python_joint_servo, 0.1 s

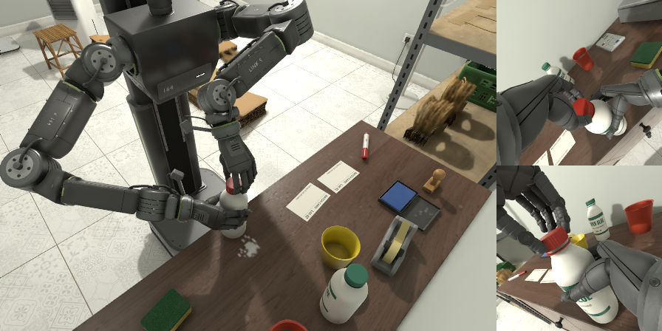R joints 35 61 -54 109 -76 16 -148, 510 -130 911, -2 92 -38, 100 2 0, 66, tips 13 0 106, 17 82 106, 3 75 107, -11 76 102, -24 78 91. L joints 109 1 -105 91 71 -67 88, 508 -134 992, -1 -4 -100, -98 19 0, 31, tips 14 -19 104, 18 -61 105, 4 -63 105, -10 -55 102, -23 -56 92. Torso joints 681. Camera 862 -411 1536, -50 46 -73, 67 74 1
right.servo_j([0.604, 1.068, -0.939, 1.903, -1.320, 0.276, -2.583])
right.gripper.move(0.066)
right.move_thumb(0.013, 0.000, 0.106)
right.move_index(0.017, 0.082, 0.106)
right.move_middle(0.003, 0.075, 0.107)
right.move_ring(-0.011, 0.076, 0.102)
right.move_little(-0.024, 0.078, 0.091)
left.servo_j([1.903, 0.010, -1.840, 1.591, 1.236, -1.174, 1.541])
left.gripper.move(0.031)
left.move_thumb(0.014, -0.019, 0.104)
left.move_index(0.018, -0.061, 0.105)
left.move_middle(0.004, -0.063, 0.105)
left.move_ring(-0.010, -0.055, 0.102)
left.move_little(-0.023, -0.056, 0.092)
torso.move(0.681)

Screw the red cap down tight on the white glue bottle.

right.servo_j([0.601, 1.065, -0.937, 1.901, -1.316, 0.278, -2.589])
right.gripper.move(0.051)
right.move_thumb(0.011, 0.027, 0.106)
right.move_index(0.016, 0.073, 0.107)
right.move_middle(0.003, 0.065, 0.106)
right.move_ring(-0.010, 0.068, 0.102)
right.move_little(-0.024, 0.078, 0.090)
left.servo_j([1.815, 0.168, -1.779, 1.618, 1.345, -0.860, 0.832])
left.gripper.move(0.016)
left.move_thumb(0.017, -0.059, 0.085)
left.move_index(0.017, -0.035, 0.096)
left.move_middle(0.004, -0.046, 0.100)
left.move_ring(-0.010, -0.049, 0.100)
